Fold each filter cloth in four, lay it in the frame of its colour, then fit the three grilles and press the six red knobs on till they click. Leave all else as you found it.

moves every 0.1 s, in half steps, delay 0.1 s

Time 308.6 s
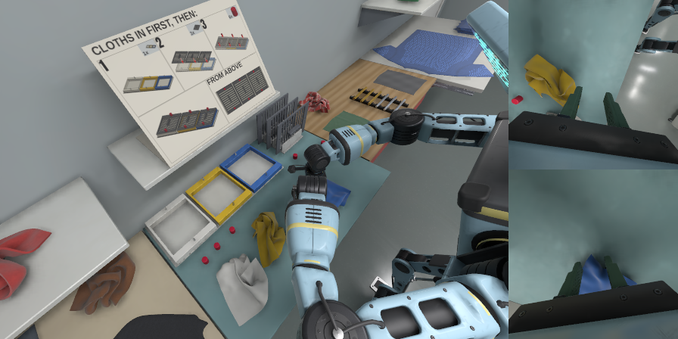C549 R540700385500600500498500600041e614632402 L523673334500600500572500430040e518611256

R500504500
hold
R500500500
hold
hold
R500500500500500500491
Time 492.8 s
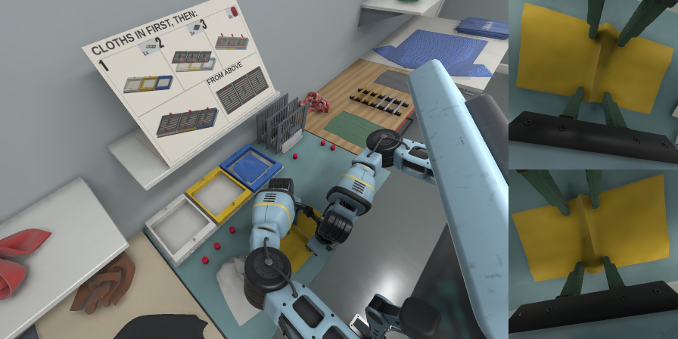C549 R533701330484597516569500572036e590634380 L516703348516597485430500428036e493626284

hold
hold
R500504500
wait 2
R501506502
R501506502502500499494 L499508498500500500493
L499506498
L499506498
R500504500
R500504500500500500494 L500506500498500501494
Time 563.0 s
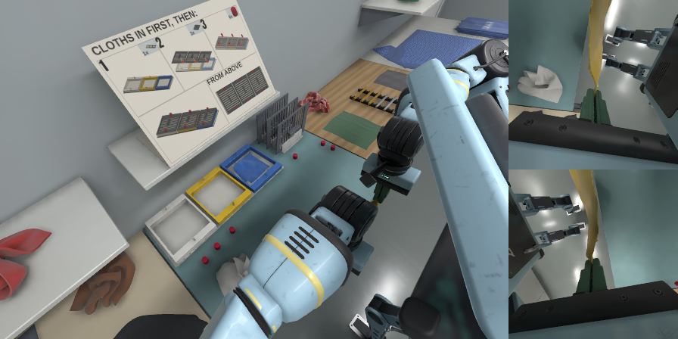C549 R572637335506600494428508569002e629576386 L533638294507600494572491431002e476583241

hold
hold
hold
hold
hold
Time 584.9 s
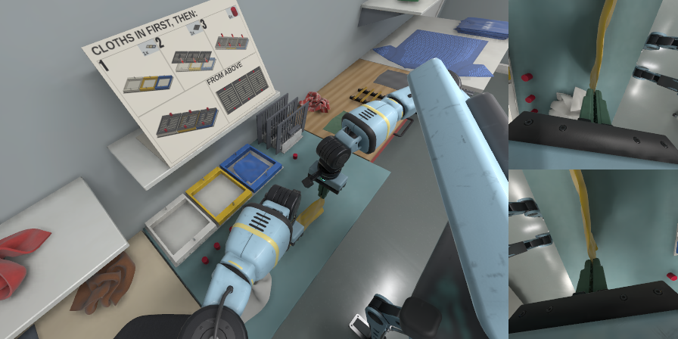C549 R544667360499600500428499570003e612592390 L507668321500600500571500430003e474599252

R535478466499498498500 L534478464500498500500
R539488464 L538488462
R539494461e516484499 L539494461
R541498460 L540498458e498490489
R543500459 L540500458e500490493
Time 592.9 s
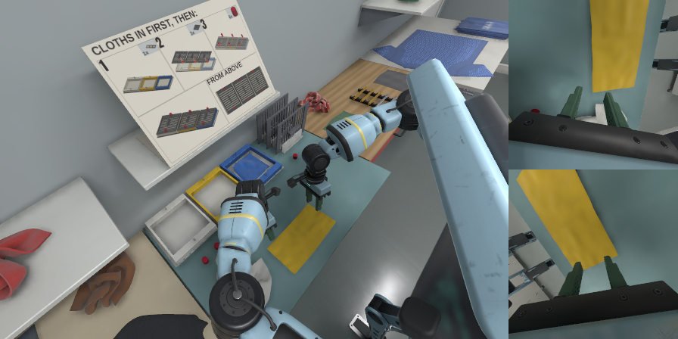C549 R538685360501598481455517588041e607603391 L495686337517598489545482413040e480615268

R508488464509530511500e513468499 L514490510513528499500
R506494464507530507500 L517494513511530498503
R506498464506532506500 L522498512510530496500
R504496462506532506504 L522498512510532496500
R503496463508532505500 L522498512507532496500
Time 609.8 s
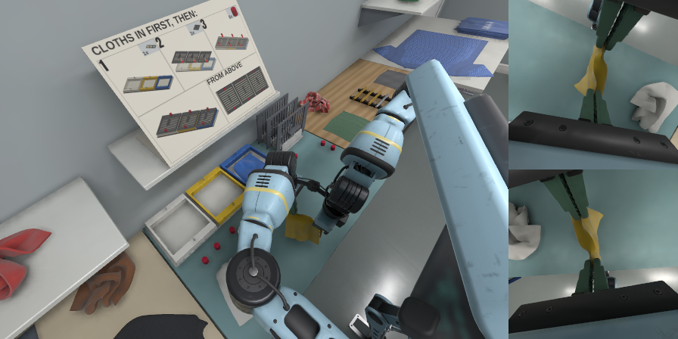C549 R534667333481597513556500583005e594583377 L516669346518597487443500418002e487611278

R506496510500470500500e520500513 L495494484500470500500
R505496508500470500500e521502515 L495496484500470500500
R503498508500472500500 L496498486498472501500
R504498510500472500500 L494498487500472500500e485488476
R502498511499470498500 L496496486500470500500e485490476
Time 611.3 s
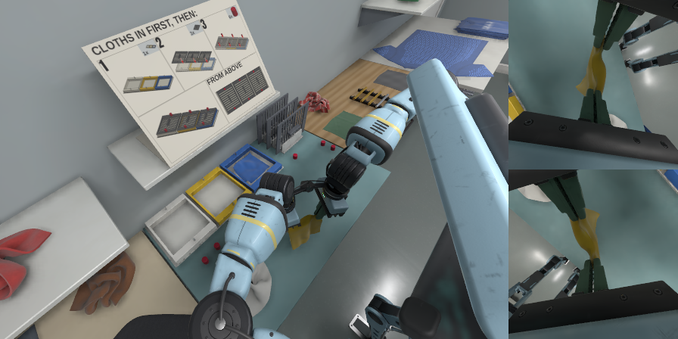C549 R535666340478597495477500597004e606590387 L514667335522597505524500403002e476608260

R495498508500470500500 L503498489498470501500
R495502508500472500500 L504504488500470500500
R493500507500472500500 L504500488500472500500
R494500506500470500500 L503500486500472500500
R494500506498470501500e499508503 L503500486500472500500
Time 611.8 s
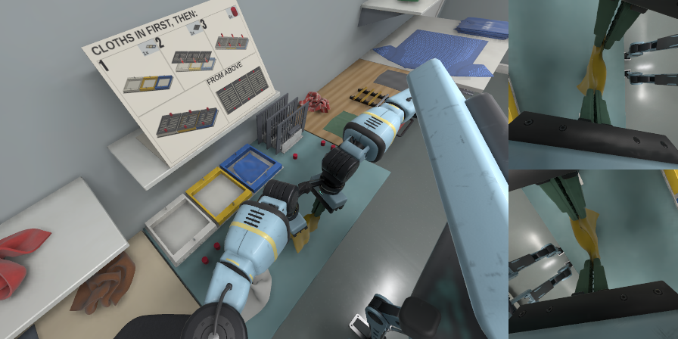C549 R533666342480597489451500587004e607594388 L515667332519598511549500413002e474605255

R494500506500472500500 L504500488500472500500
R494502506500474500500 L505500490500474500500
R496502505500480500500 L504500491500480500500
R498500504500486500500 L501500494500486500500
R497498502500492500500 L501500497500492500500
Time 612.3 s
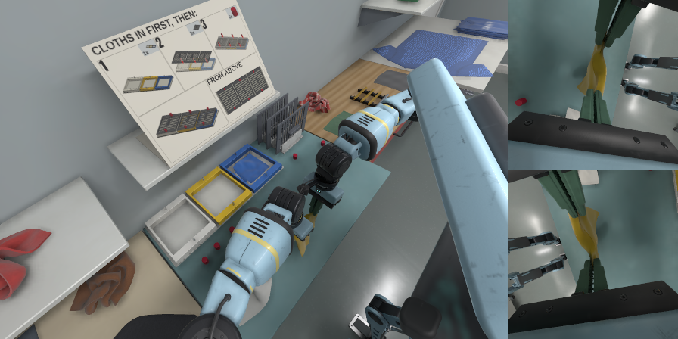C549 R532666344484597484430500572004e607597389 L516667329516597515570500428002e473604251

R498500501500496500500 L501500497500496500500
Le503490501
hold
hold
hold
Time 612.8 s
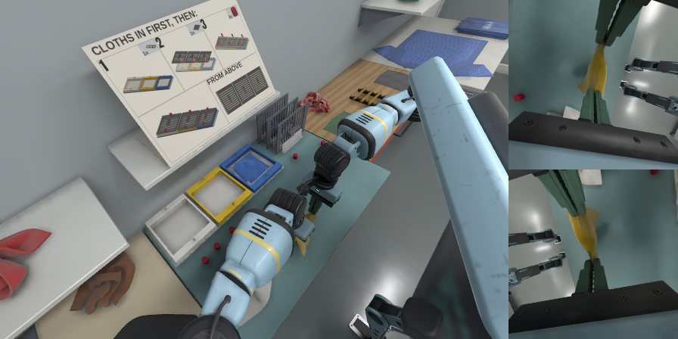C549 R531666344484597484428500570004e607596389 L516667328516597516572500430002e473602251

L498500501
hold
hold
hold
hold
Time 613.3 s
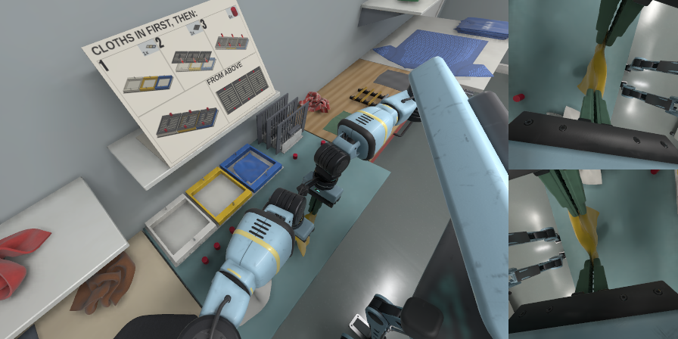C549 R531666344484597484428500570004e606596389 L516667328516597516571500430002e473602251

hold
B506502500
B518505500
B531509500
B543512500
B552515500
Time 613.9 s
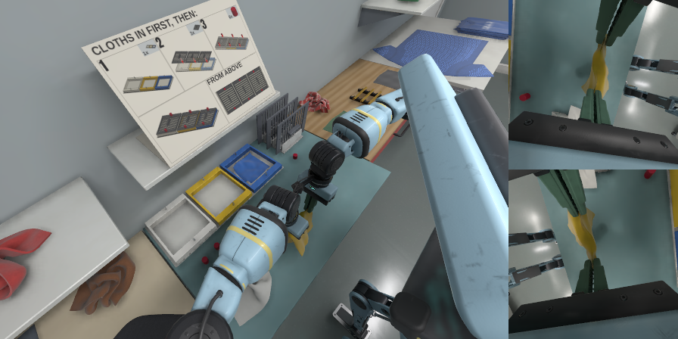C549 R526666347484597484428499570004e600596392 L511667331516597516571500430002e467602254

B556516500
L500500500 B558517500
B557516500
B552515500
B543513500
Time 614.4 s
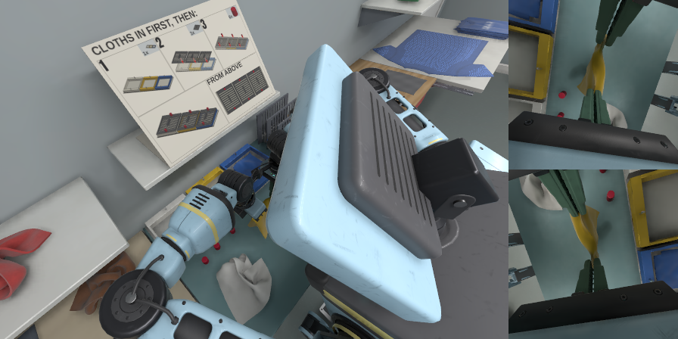C549 R497666362484597484428500570004e572596407 L482667347516597516571500430002e439602269

B533510500
B520506500
B508502500
hold
hold
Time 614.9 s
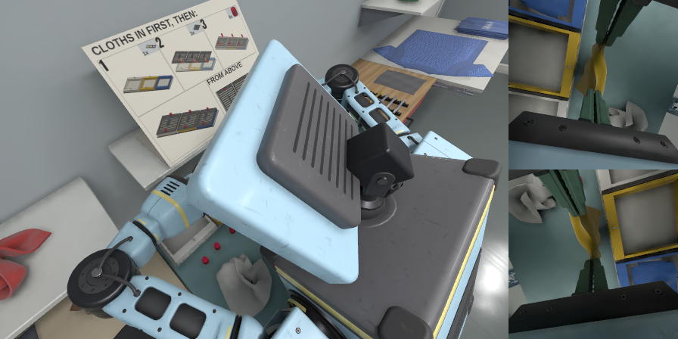C549 R482666370484597484428500570004e558596415 L467667354516597516571499430002e424602277

hold
hold
hold
hold
hold
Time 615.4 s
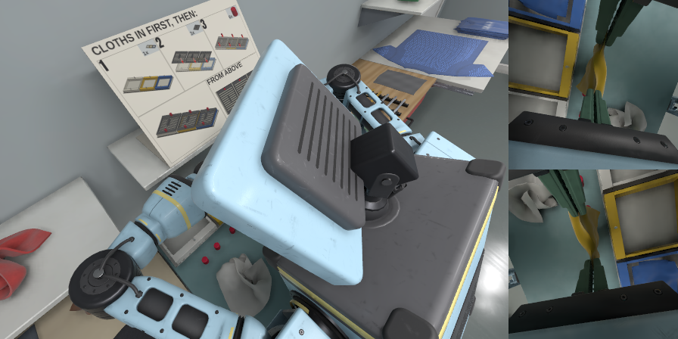C549 R483666370484597484428500570004e558596415 L468667354516597516571500430002e425602277

hold
hold
hold
hold
hold
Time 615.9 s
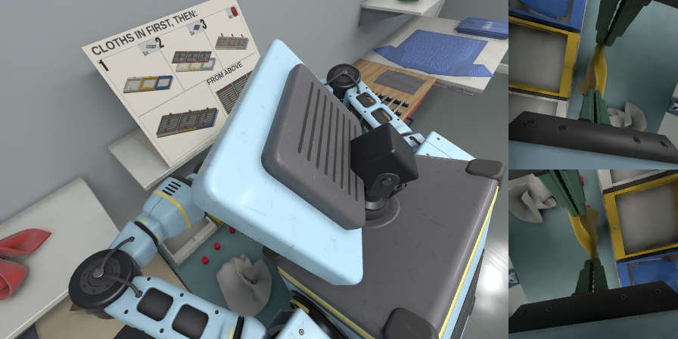C549 R483666370484597484428500570004e558596415 L468667354516597516571500430002e424602277

hold
hold
hold
B498500500
B491500500
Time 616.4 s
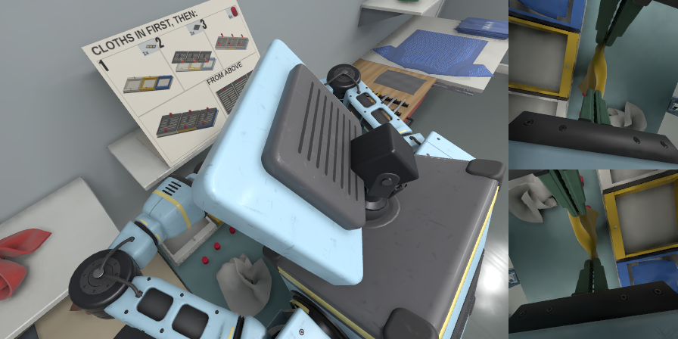C549 R483666370484597484428500570004e558596414 L468667354516597516571500430002e425602277

B482500500
B478500500
B486500500
hold
hold
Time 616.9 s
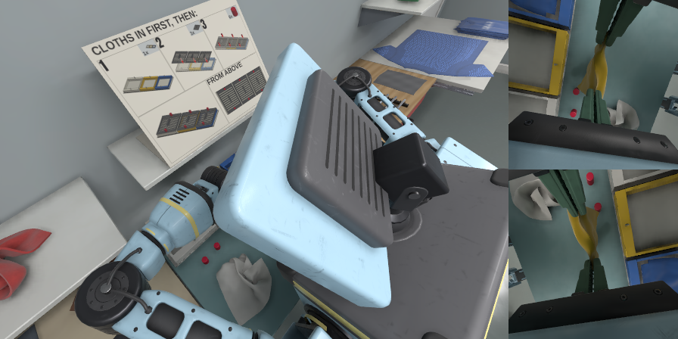C549 R489665363484597484428499570004e564596409 L474666348516597516571500430002e430602271

hold
hold
hold
hold
hold
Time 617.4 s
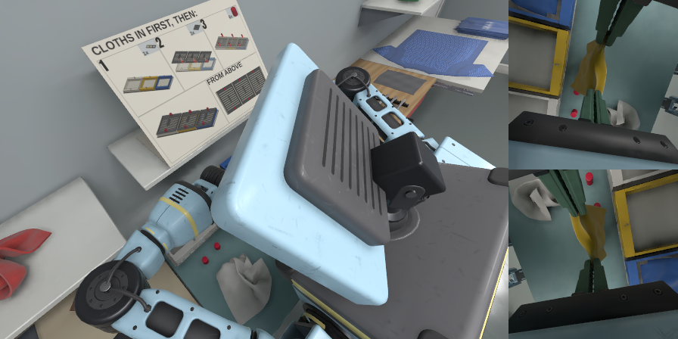C549 R488666364484597484428500570004e563596410 L473667349516597516571500430002e430602272

hold
hold
hold
Le497514499
Le493538497
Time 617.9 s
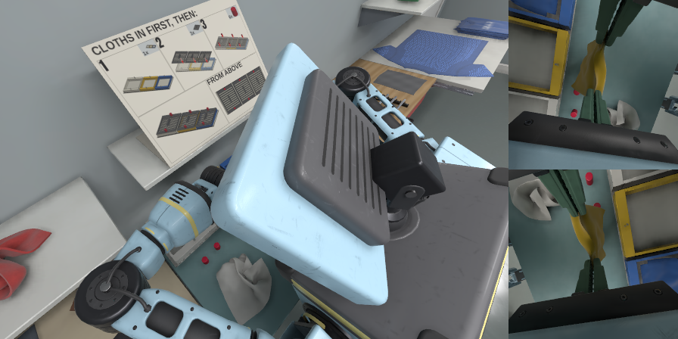C549 R488666365484597484428500570004e563596410 L473667349516597516571500430002e430602272

Le494560501
Le496564500
L500502500500500500500e498564501
Le502562503
Le506564506
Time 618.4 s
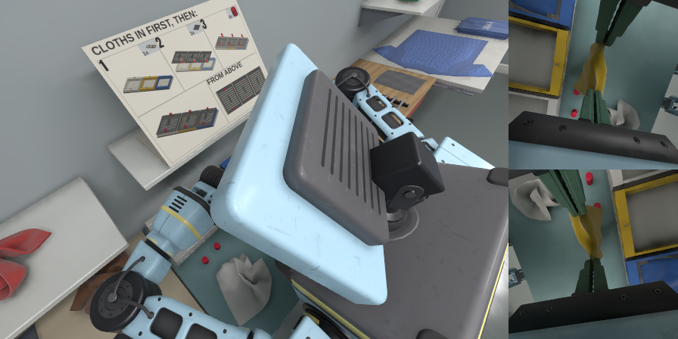C549 R488666365484597484428500570004e563596410 L473667349516597516571500430002e428617272

Le509564506
Le512562509
L501500502e516562511
L501498502501500502500e519560512
L500500500e517546508
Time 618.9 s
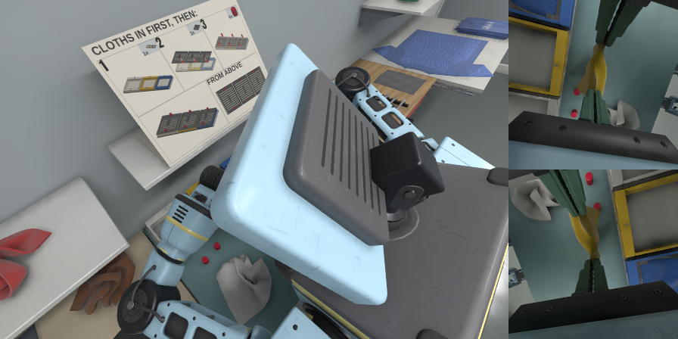C549 R488666365484597484428500570004e563596410 L473667349517597516572499430002e431634273

hold
hold
hold
hold
hold
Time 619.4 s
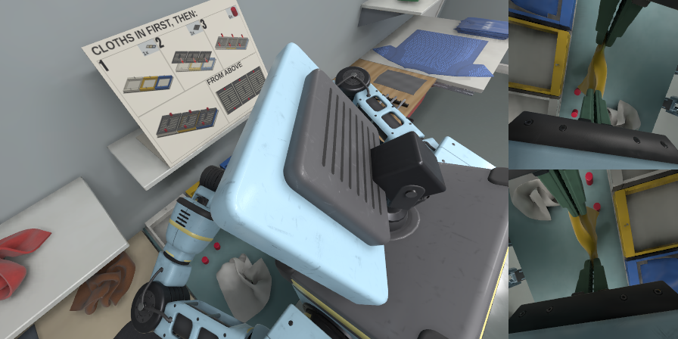C549 R488666365484597484428500570004e563596410 L473667349516597516572500430002e433640275

Re503528508
Re503552512
R500502500e503560512
Re500554507
Re499558506
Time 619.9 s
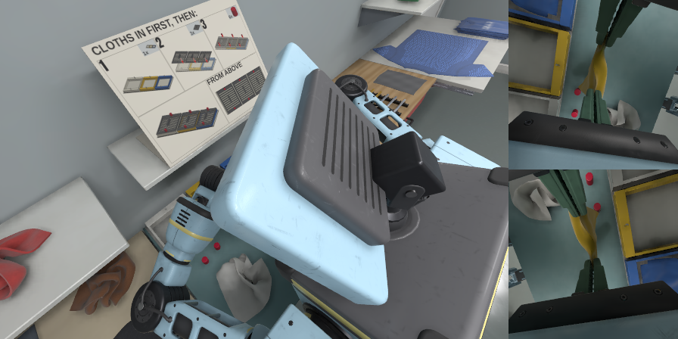C549 R488666365484597484428500570004e564605412 L473667349516597516572500430002e433640275

Re499560503
Re497560499
Re499550498
L500502500
hold
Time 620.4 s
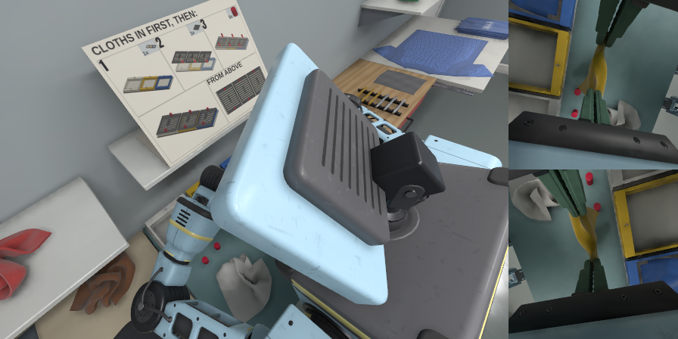C549 R488666365484597484429500570004e563620412 L473667349516597516572500430002e433640275

hold
hold
hold
hold
hold
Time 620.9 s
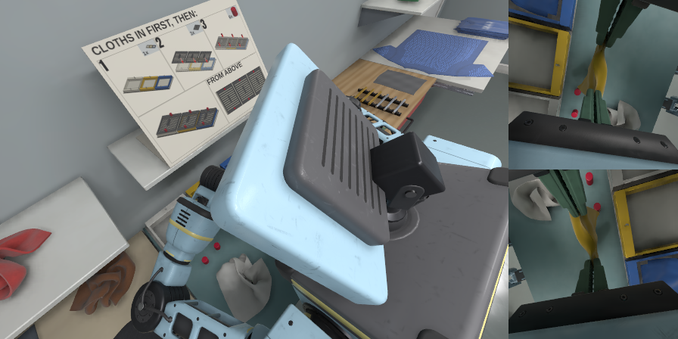C549 R488666365484597484428500570004e563621412 L473667349516597516572500430002e433640275

hold
hold
hold
R498502501 L498502501
R495504503501498502500 L495504503501500502500
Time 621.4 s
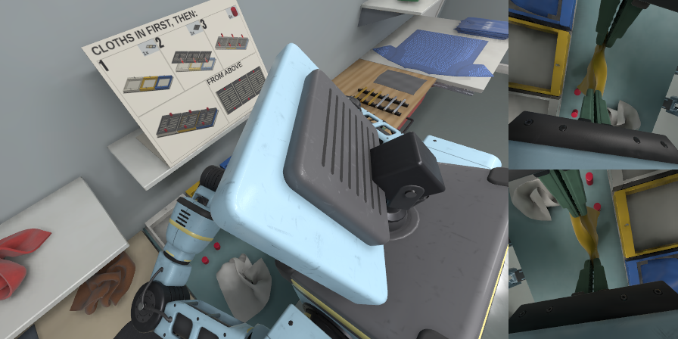C549 R488666365484597484428500570004e563621412 L473667349516597516572500430002e433640275

R493508507 L492508505
R489514509504500502500 L487514510504500502500
R484518512505500504500 L484518512505500504500
R482518516506500506500 L481518514506500506500
R481516519506500506500 L479516515506500506500
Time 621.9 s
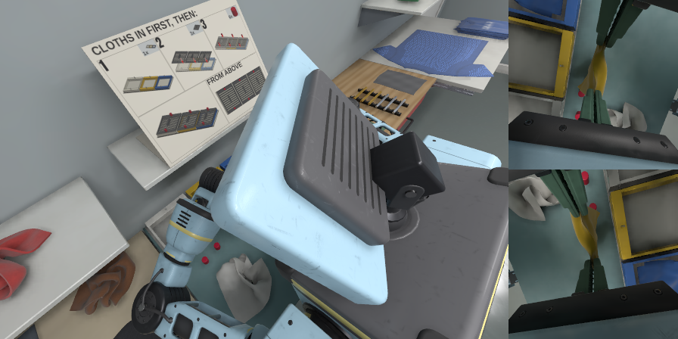C549 R485669367482597486428497569004e563622412 L470670351514597518572503430002e433641274

R478514518507498507500 L478514518506500506500
R477510519507500507500 L477510519507500507500
R476504522507500507500 L476504522507500507500
R476502522507500507500 L474502523507500507500
R474502523508500509500 L474502523508498509500
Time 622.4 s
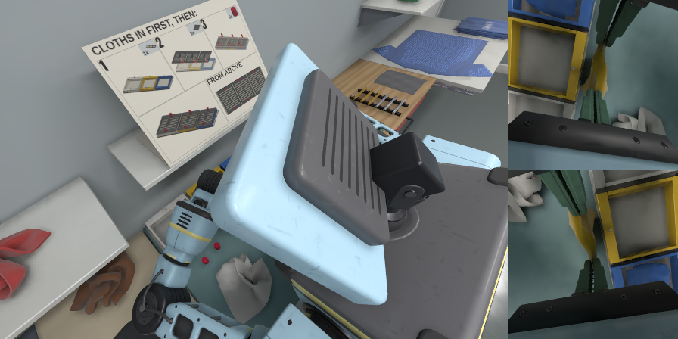C549 R479672372476597492428488569004e562624411 L464673356508597524571512430002e433642274

R474504523510500508500 L476502522508500509500
R474504523511500510500 L474504523510500508500
R473506521509500511500 L473506521511500510500
R473506521509500511500 L473506521511500510500
R475506520511500510500 L475506520511500510500
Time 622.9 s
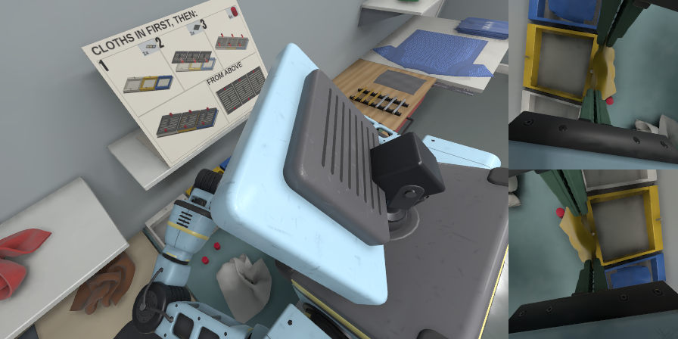C549 R472673378468595500430477567004e560624410 L457674362500595532570523432002e434641274

R475508520508500509500 L475510520508500509500
R477512519506500506500 L477512519506500506500
R478514518 L478512518
R477516517501500502500 L478514518
R480516517 L478516518501500502500
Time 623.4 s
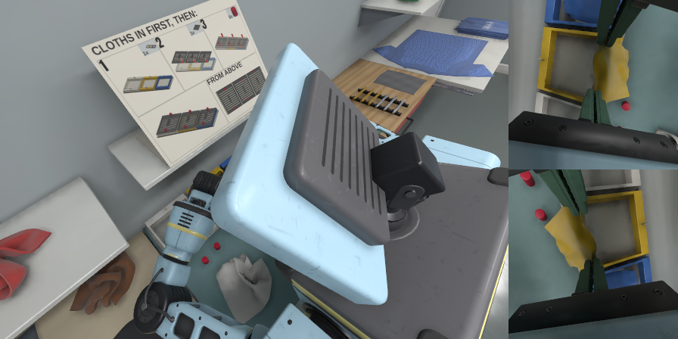C549 R465676384462592505432468566004e557627409 L450677368494592538568532434002e434643275

R481516519501500502500 L481516519
R480516517 L480516517
R479518515 L480516517
R482520516 L482518516
R482520516499500498500e488502491 L483520515499500498500
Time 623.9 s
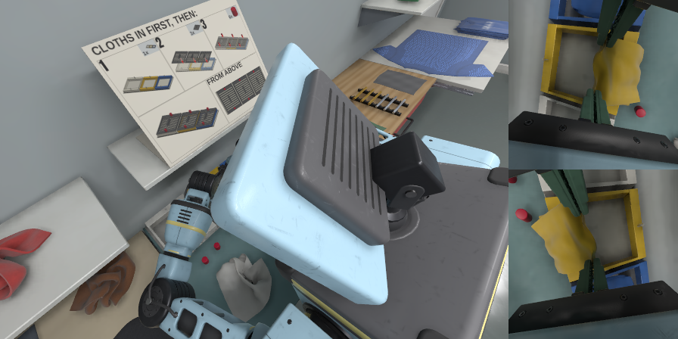C549 R460680388462592506432468566004e555629407 L445681373493592538568532434002e435643277

R483520515 L483522515
R483520515499500498500 L483520515499498498500
R485522514 L485522514
R487518513497500499500 L487518513499500498500
R489514509 L489516509
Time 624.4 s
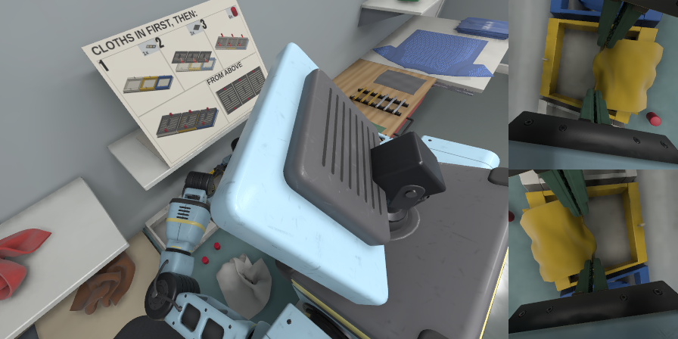C549 R455687393463593504431470566004e551631404 L440688377494593537568530434002e438645280

R492510505 L493510507499500498500
R495506503 L496506505
hold
L498500501
hold
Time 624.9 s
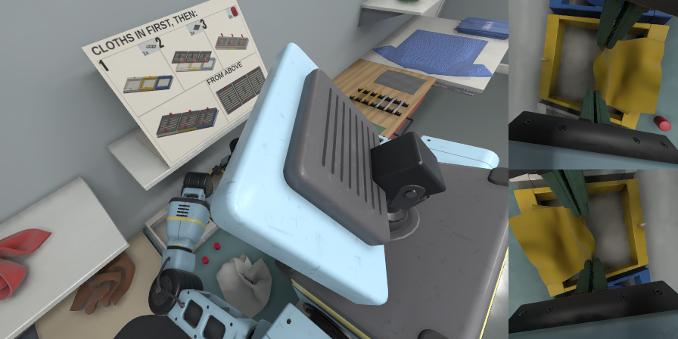C549 R453689394464593503431471566004e550632403 L438690378496593536569529433002e439645282

hold
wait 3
R498500501
hold
R498502504499500498500 L497502502
R494502506 L494504506499500498500
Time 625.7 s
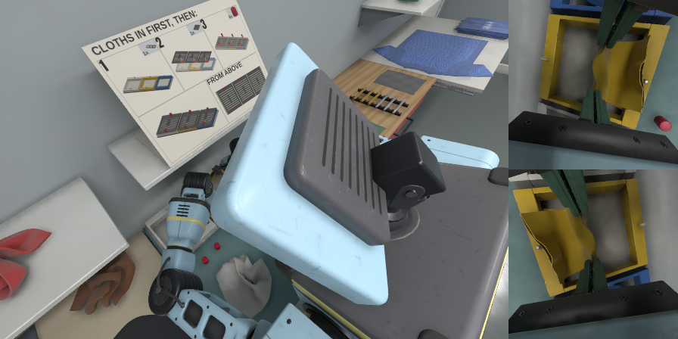C549 R453689394464593503431471566004e549632403 L438690378495593536569529433002e439645282

R491504508499500498500 L492504510
R489506512499500498500 L489504512497500499500
R487506513499500498500 L487504513496500498500
R485506514498500497500 L487506513
R486508516 L484506512499500498500
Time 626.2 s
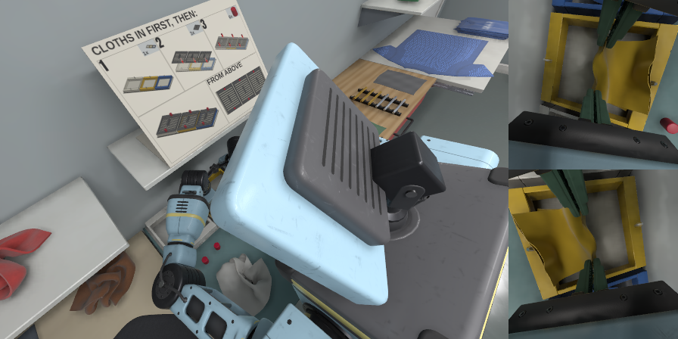C549 R451690397465594502431473567004e547632401 L436691381497594534569527433002e440644285

R485508514499500498500 L485506514498500497500
R486506516499500498500 L485506514
R486506516498500497500 L485506514499500498500
R485508514 L483506515499500498500
R485508514499500498500 L485506514496500498500
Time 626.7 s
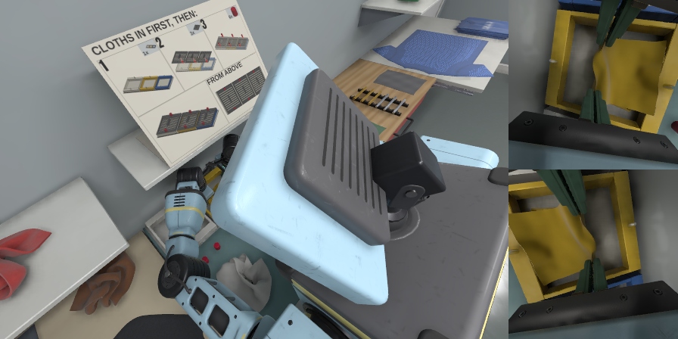C549 R447692401468595500430476567004e541633397 L431693385499595532570524432002e443643290

R485508514498500497500 L485508514
R485508514 L486508516499500498500
R487508513499500498500 L487508513498500497500
R487506513497500499500 L487506513
R490504511 L490504511
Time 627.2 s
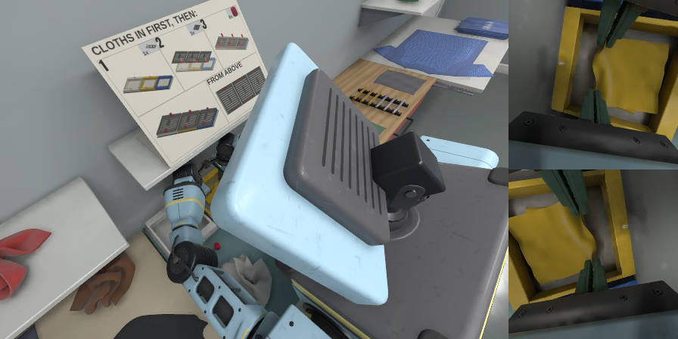C549 R443694405470596498429479568004e534633390 L427695388502595530570520432002e448640298

R493504507499500498500 L493504507499498498500
hold
R498500501 L499500503500500500500
hold
hold
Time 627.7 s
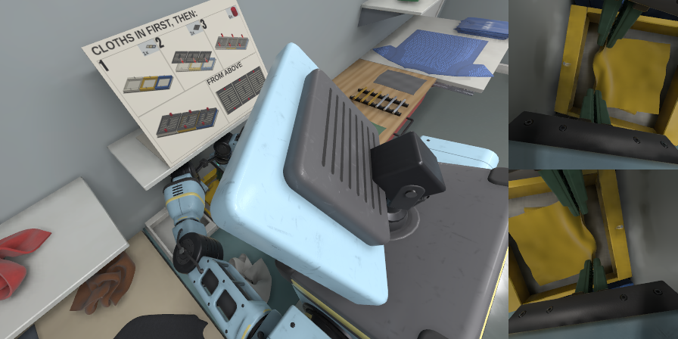C549 R441695406471596497429481568004e530633385 L426696390503596529571519432002e451638302

hold
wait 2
R500502500
L497502499
R497504499499500498500 L496504500
R496506500 L497506502499500498500
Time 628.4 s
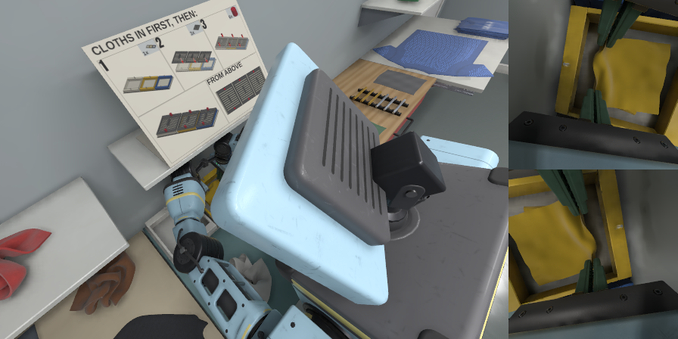C549 R441695407471596497429481568004e529633383 L426696390502596529571519432002e451638302

R494506501 L495506503
R497506502 L495506503
R498504501499500498500 L497504502498500501500
hold
R497500499500500500500
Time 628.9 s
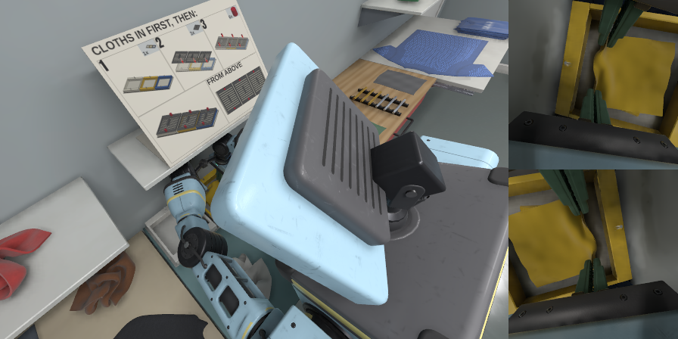C549 R440697407472596496429483568004e525632377 L425698391503596528571518431002e454637305

hold
R500500500
hold
hold
R500500500500500500515 L500500500500500500514
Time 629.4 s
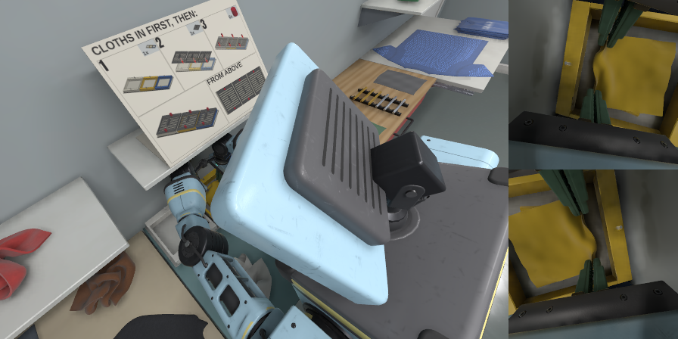C549 R440697407472596496429483568004e524631376 L425698391503596528571518431002e454637305

R500500500500500500512
hold
hold
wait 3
L498500501
R499496503e506500510 L498498501
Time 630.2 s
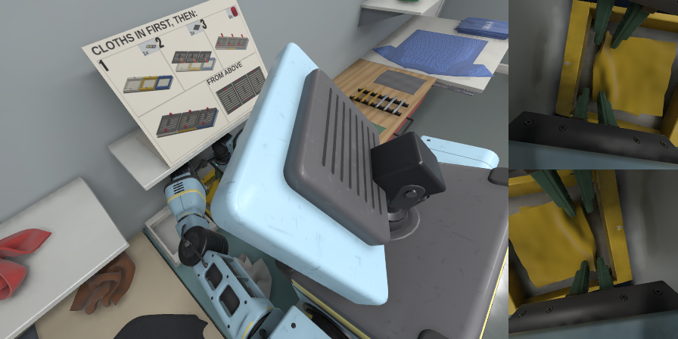C549 R440697407472596496429483568016e524631376 L425698391503596528571518431016e454637305

R498494504501500502500e511500517 L497494502
R497490507502500503500 L495490503503500501500
R496486505502500503500 L496484505504500502500
R496486505502500503500 L495488503504500502500
R496484505503500505500 L495486503504500502500
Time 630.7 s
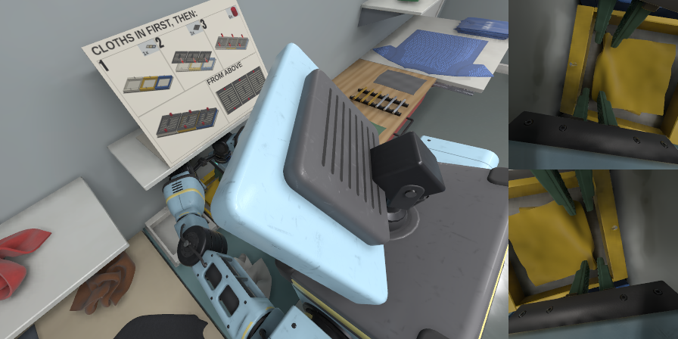C549 R440695408471596497429481568016e526631380 L424696391502596529570519432016e453636305

R497484507 L495484503503500505500
R498484504504500502500 L498482504503500505500
R497482499504500502500 L498482504
R499484503502500503500 L497486502503500501500
R498488504502500503500 L498488501504500502500
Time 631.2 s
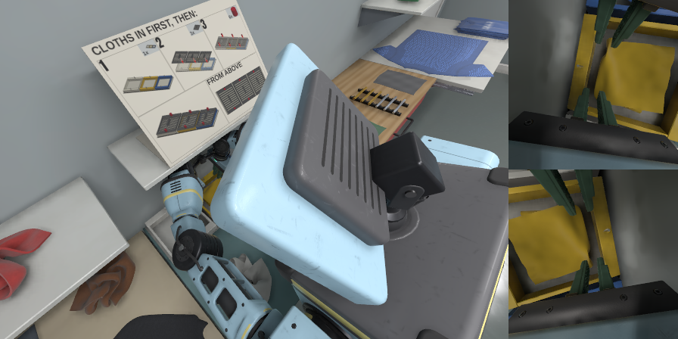C549 R439690409468595500430476567016e530630386 L422691392499595532570524432016e451635303

R498492504 L497492499
hold
R499498498 L501498502
hold
hold
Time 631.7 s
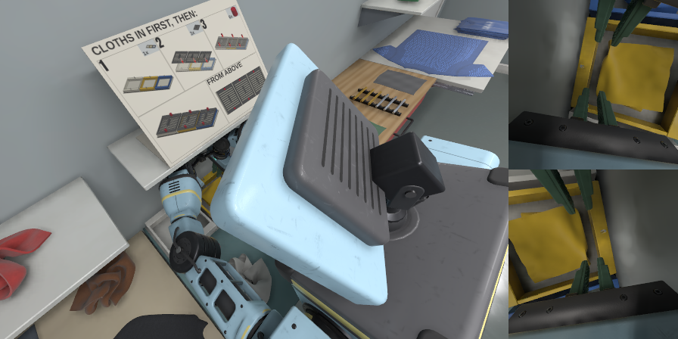C549 R438688409466594501431474567016e530629386 L422689393498594534570526433016e450635302

hold
R502498499
R503498498501500502500 L502498496501500502500
R507494496502500503500 L507494493502500503500e480502475
R513492487505500504503 L512494485503500505503
R522486479507500507500 L522488475507500507500
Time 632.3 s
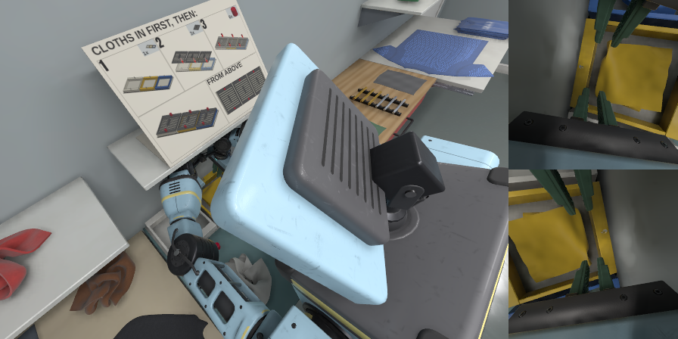C549 R439688409465594502431473567016e533629389 L423689392497594535569527433016e448636299

R533484470507500507503 L531486467507500507503
R539484464506500506500 L537484461507500507500
R541488460505498504503 L540488458503500505500
R544492461502498503500 L542492457502500503500
R546494460 L543494459501500502505
